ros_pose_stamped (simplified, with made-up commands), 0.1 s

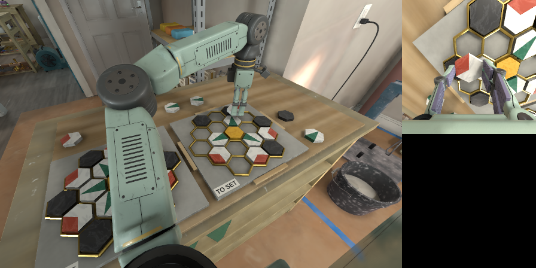R 631 -382 79, 0 0 -100, -88 48 0, 57. Base. Head -26 43. Camera 230 -37 418, 65 -32 -69, -44 -90 0
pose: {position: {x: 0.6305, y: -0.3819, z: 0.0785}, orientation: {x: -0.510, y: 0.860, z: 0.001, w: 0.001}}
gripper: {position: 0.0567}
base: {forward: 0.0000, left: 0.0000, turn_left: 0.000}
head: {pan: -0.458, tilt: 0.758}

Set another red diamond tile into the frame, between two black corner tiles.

pose: {position: {x: 0.6158, y: -0.4076, z: 0.0740}, orientation: {x: -0.517, y: 0.856, z: -0.002, w: -0.002}}
gripper: {position: 0.0492}
base: {forward: 0.0000, left: 0.0001, turn_left: 0.000}
head: {pan: -0.455, tilt: 0.757}
